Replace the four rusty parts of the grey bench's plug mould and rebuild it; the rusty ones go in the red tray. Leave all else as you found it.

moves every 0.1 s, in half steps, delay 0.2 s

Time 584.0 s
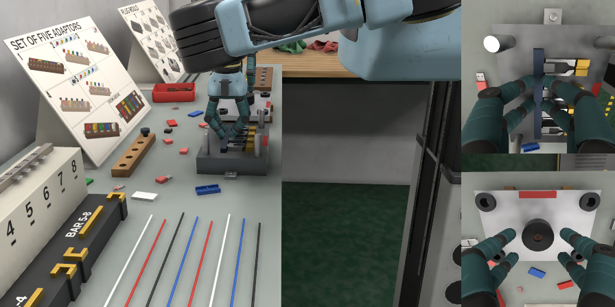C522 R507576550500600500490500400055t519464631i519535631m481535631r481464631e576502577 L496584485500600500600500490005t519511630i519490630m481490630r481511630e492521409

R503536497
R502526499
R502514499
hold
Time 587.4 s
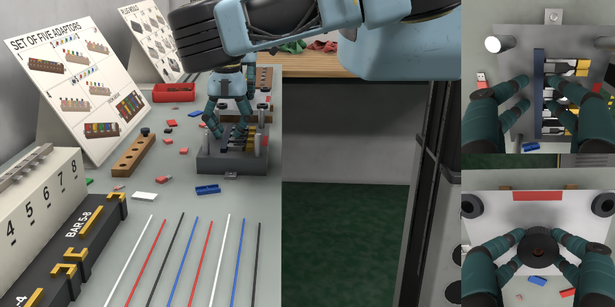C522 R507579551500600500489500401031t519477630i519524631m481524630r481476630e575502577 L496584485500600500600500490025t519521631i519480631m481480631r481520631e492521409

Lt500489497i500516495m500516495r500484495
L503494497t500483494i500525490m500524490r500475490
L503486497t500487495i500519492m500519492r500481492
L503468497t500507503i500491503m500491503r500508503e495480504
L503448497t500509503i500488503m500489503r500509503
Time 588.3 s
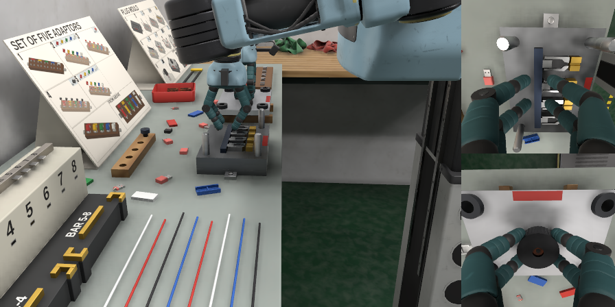C522 R507579551500600499489499401031t519477630i519524631m481524630r481476630e576502577 L496575485500600500599500489026t519521631i519479631m481480631r481520631e490516408

R502460495 L471440454500528500500m500487500
R503442490 L462454442500536500500
R501428482 L458470433498542501500t500503500
R500422472 L454484428498546501500i500499500r500501500
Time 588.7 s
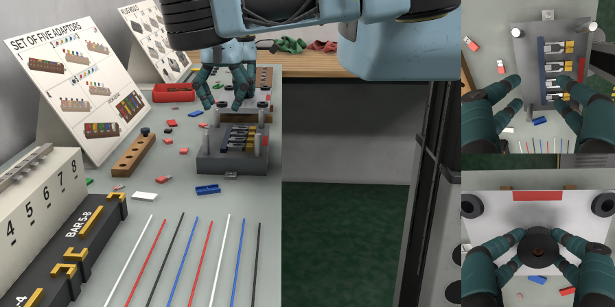C522 R507577551500600500489500401031t519477630i519524631m481524630r481476630e577501576 L492564480500600500597500477051t519534631i519467631m481467631r481533631e488512402

R495424455 L454492428498546501500
R493430434 L452498429500546500500e497488439
R489442409 L452498429500544500500
R487460387 L452500429500546500500
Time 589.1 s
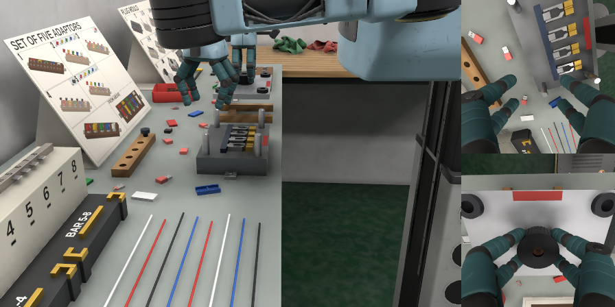C522 R506566546500600500489500401031t519477630i519524631m481524630r481476630e575501577 L484561469500600500588500453054t519535631i519465631m481465631r481535631e487510391

R483476373500498500500e390516501 L451498427498546501500
R485486366e376512492 L451500427497546499500
R486490363e370510481 L452498429498546501500
R489492364e364508466 L454500428500546500500
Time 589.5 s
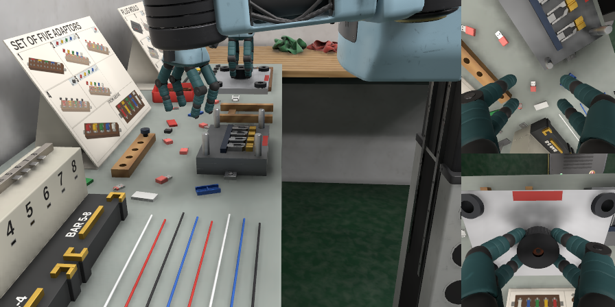C522 R504561527500600500490500401031t519477630i519524631m481524630r481476630e559504577 L476561457500600500573500431054t519535631i519465631m481465631r481535631e488509380

R490492364t499525489i501461478m501460478r501540478e364510456 L455498430500546500500
R494492362i501461478m501460478r501540478e364510440 L454498428500546500500
R496490366i501461479m501460478r501540478e369504427 L455498430500544500500
R498490376i501461478m501460478r501540478e385504423 L456498434498542501500
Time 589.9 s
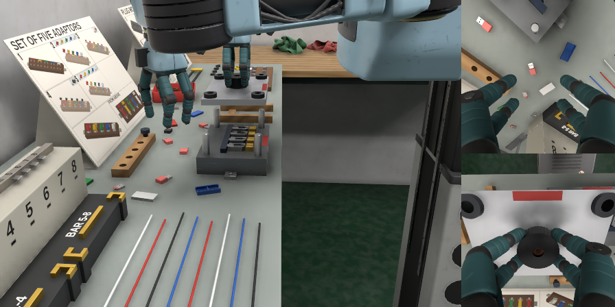C522 R501561505500600500490500401031t519477630i519524631m481524630r481476630e536506570 L467562446500600500552500414054t519535631i519465631m481465631r481535631e490508371

R499494397i501461478m501460478r501540478e409504429 L462498442498536501500
R500500420i501461478m501460478r501540478e435510440 L472498457498528501500
R502510447i501461478m501460478r501540478e459512458 L485498474500518500500
R503514471i501461478m501460478r501540478e478508479
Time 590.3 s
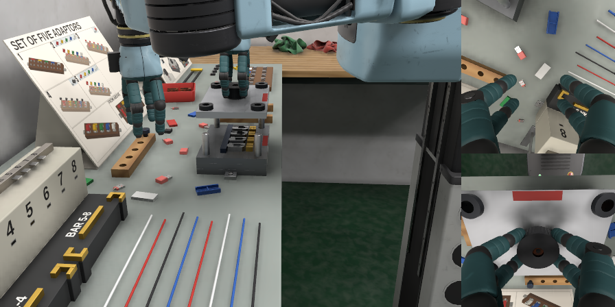C522 R500561485500600500490500400031t519477630i519524631m481524630r481476630e519507558 L459561435500600500530500405054t519535631i519465631m481465631r481535631e492507365

R504512488i501461478m501460477r501540477e491508489 L500500496
R501504497i502461478m501460477r502540477e499504498
Ri502461478m502460478r502540478e501496502
Ri502461478m502460478r502540478
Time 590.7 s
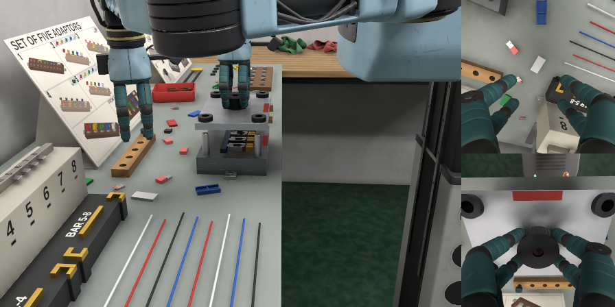C522 R501565480501600500490500400031t519477630i519524631m481524630r481476630e516509555 L458562433500600500525500403054t519535631i519465631m481465631r481535631e492507364

Ri502461478m502460477r502540477
R504490499i502461478m502460477r502540477
Ri502461478m502460477r502540477
Rt499525490i502461478m502460478r502540478 L504498499
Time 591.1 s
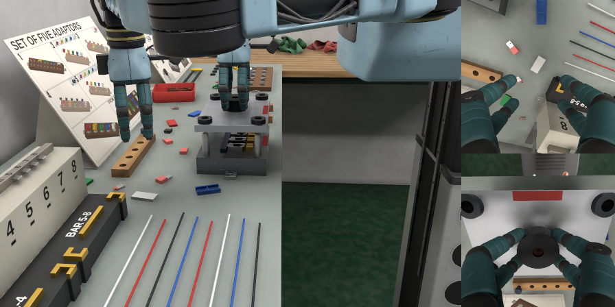C522 R500565480500600499490500400031t519477630i519524631m481524630r481476630e516509555 L458562433500600500525500403054t519535631i519465631m481465631r481535631e492507364

Ri502461478m502460477r502540478
R504490500i502461478m502460477r502540478 L506498500
Ri502461478m502460477r502540477
Ri502461478m502460477r502540477
Ri502461478m502460477r502540477 L504498499
Ri502461478m502460477r502540478
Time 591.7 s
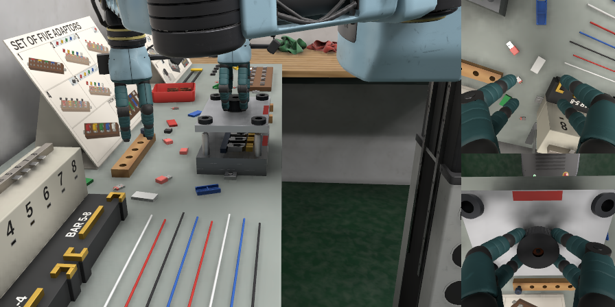C522 R501565480500600499490500400031t519477630i519524631m481524630r481476630e516509555 L458562433500600500525500403054t519535631i519465631m481465631r481535631e492507364

Ri502461478m502460477r502540478
Ri502461478m502460477r502540478
R502498499i502461478m502460477r502540478
R500504500i502461478m502460477r502540477
R502514499i502461478m502460477r502540477
R502518499i502461478m502460477r502540478
R504520499i502461478m502460477r502540478
R504520499i502461478m502460477r502540477
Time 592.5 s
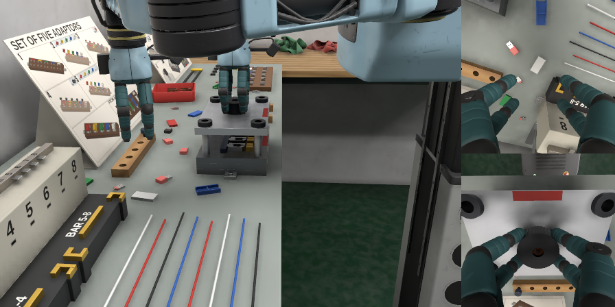C522 R500568480501600500490500400031t519477630i519524631m481524630r481476630e516510555 L458562433500600500525500403054t519535631i519465631m481465631r481535631e492507364

R504522499i502461478m502460477r502540477
R504522499i502461478m502460477r502540477
R502518499i502461478m502460477r502540477
R504514499i502461478m502460477r502540477
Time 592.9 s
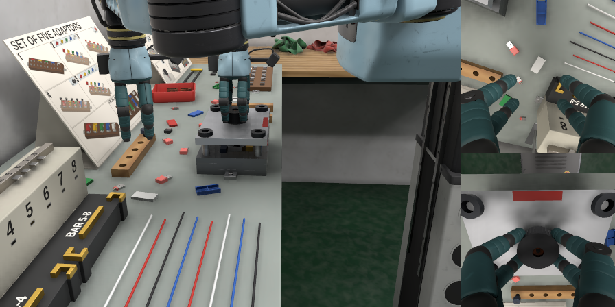C522 R500573480500600500490500400031t519477630i519524631m481524630r481476630e516513555 L458562433500600500525500403054t519535631i519465631m481465631r481535631e492507364

Ri502461478m502460477r502540477
Ri502461478m502460477r502540477
R502496499i502461478m502460477r502540477
Ri502461478m502460477r502540477
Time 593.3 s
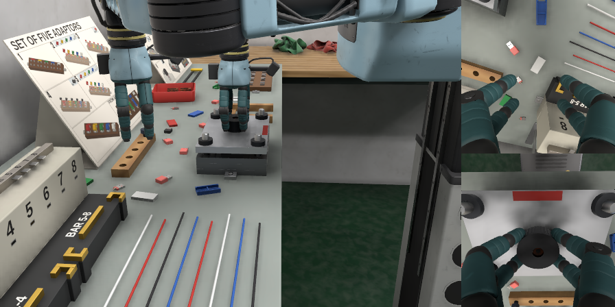C522 R500576480500600499490499400031t519477630i519524630m481524630r481476630e517514555 L458562433500600500525500403054t519535631i519465631m481465631r481535631e492507364

Ri502461478m502460477r502540477
Rt498525490i502461478m502460477r502540477
R502504499t499513496i501478492m501478492r501522492
Rt501500500i500499500m500499500r500499500
Rt500498500i500502500m500502500r500498500
Rt500496500i500504500m500504500r500496500
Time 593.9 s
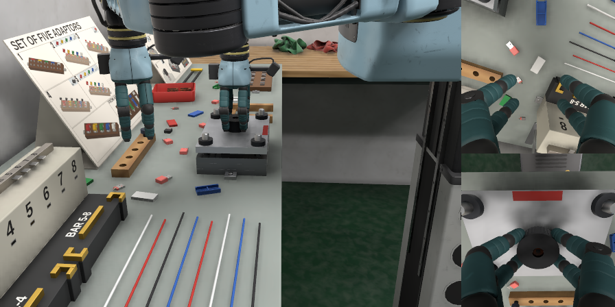C522 R500577480500600499490499401032t519476630i519524631m481525630r481475631e517514555 L458561433500600500525500403054t519535631i519465631m481465631r481535631e492507364

Rt499494500i500508500m500507500r500494500
Rt499492500i500508500m500508500r500493500
Rt499494501m500506500r500495500
Rt500497500i500503500m500503500
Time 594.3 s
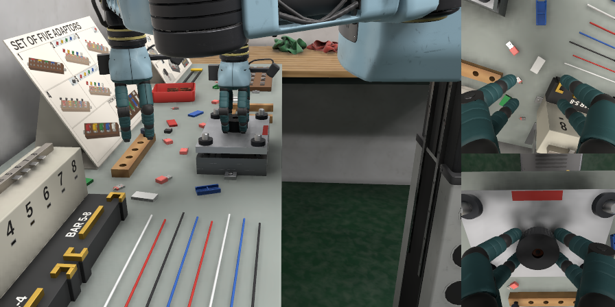C522 R500577480500600500490500400045t519470630i519531631m481530631r481469631e517514554 L458562433500600500525500403054t519535631i519465631m481465631r481535631e492507364

Rt500500501
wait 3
R502492499
R502484499
R503470501
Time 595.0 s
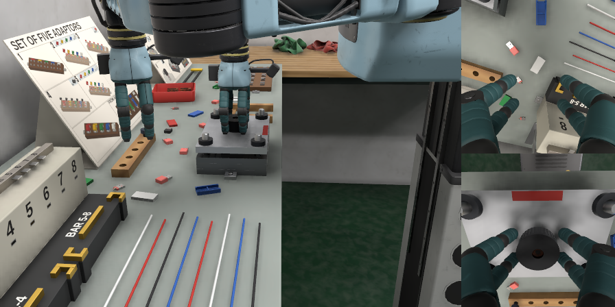C522 R500577480500600500490500400050t519467631i519533631m481533631r481467631e517514554 L458562433500600500525500403054t519535631i519465631m481465631r481535631e492507364

R503452501
R499442509 L503498503500506500500
R496440523 L507498508500514500500
R488452546 L517498515500532500500
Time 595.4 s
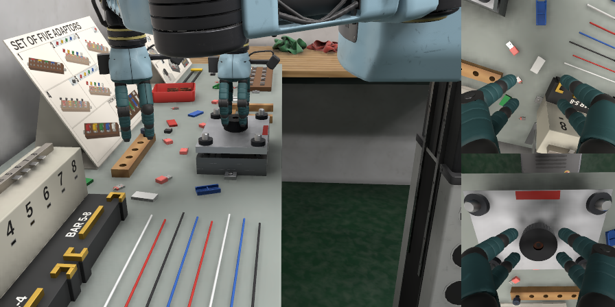C522 R500570481500600499490499400050t519467631i519533631m481533631r481467631e517511555 L458562433500600500524500403054t519535631i519465631m481465631r481535631e492507364

R482470572e552476548 L528498527501554502500
R473486599e571482560 L537498539500576500500
R465496622e589484566 L545500549500596500500
R461502639e596486561 L550500553500608500500
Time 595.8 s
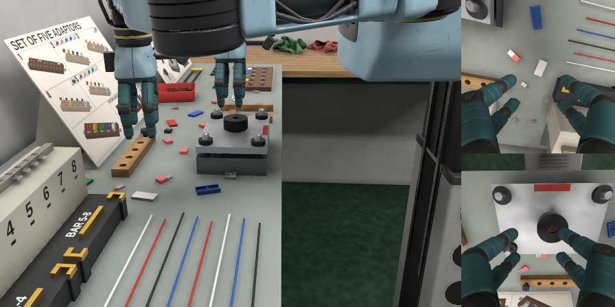C522 R497564491500600499490499400050t519467631i519533631m481533631r481467631e524507563 L462561437500600500498500400054t519535631i519465631m481465631r481535631e491507366

R458500646 L553498556500612500500
R459500646 L555498556500614500500
R461500639 L555498556500614500500
R466500624 L552498554500614500500
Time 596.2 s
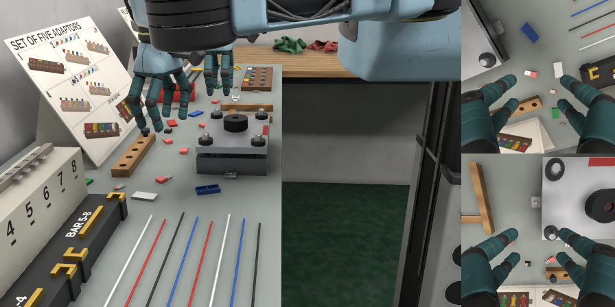C522 R490564515500600499490499400050t519467631i519533631m481533631r481467631e541505572 L470561446500600500439500421054t519535631i519465631m481465631r481535631e489507372

R472500602 L552500554500614500500e490494549
R478500578 L552500554499614498500
R485500554 L554500554499614498500
R493500531 L554498554499614498500
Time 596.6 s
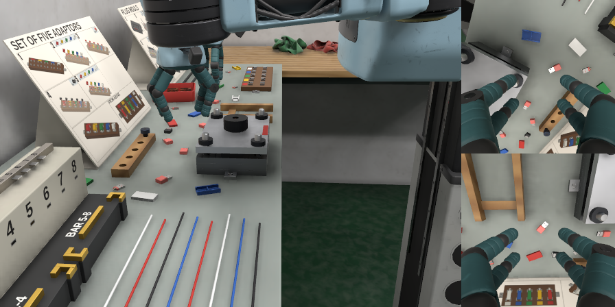C522 R484565534501600499490499400050t519467631i519533631m481533631r481467631e549505575 L479562456500600499403499476054t519535631i519465631m481465631r481535631e488507380

R497498514 L554498554502614499500
L552498554502614499500
L552498554502614499500e500494558
L552498554500614500500
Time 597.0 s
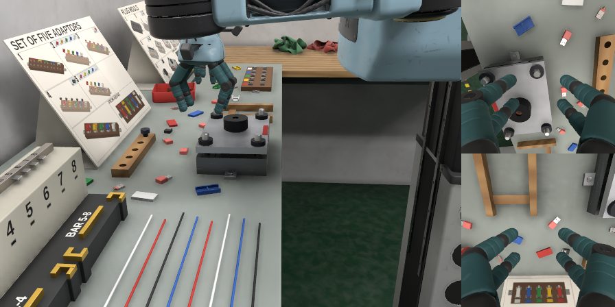C522 R483565538500600499490499400050t519467631i519533631m481533631r481467631e550505575 L487561466500600499409500542054t519535631i519465631m481465631r481535631e487507389

L554498554500614500500
L552500550500608500500
L547500546501598497500
L536504535501578497500
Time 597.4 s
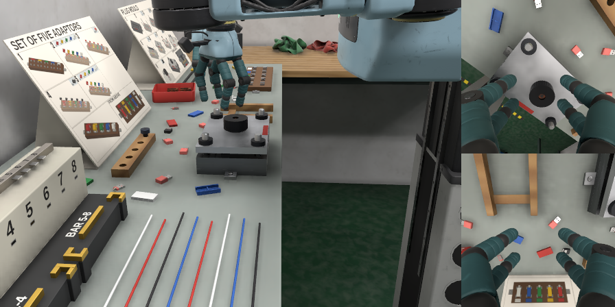C522 R483565538500600500490500400050t519467631i519533631m481533631r481467631e550505575 L496561475499600499454501589054t519535631i519465631m481465631r481535631e487506400

L527508524502556499500
L516516513500534500500
L510520504
L504520500
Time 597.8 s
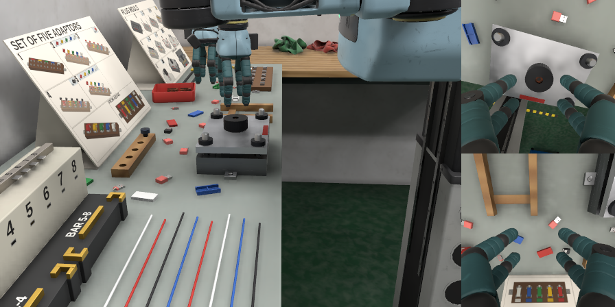C522 R483565538500600500490500400050t519467631i519533631m481533631r481467631e550505575 L501563480500600499490501600054t519535631i519465631m481465631r481535631e488507405

hold
L501504497503500501500
L501500497
hold
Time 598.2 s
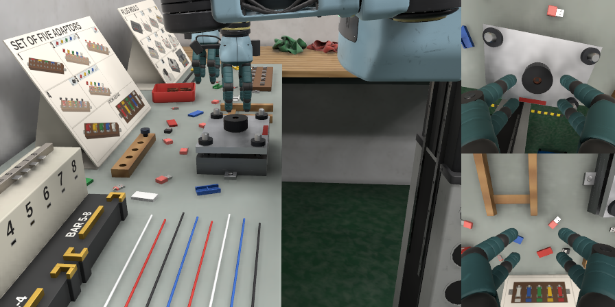C522 R483565538500600500490500400050t519467631i519533631m481533631r481467631e550505575 L501565481500600499493501600054t519535631i519465631m481465631r481535631e488508406

hold
hold
hold
R500498496 L501500497
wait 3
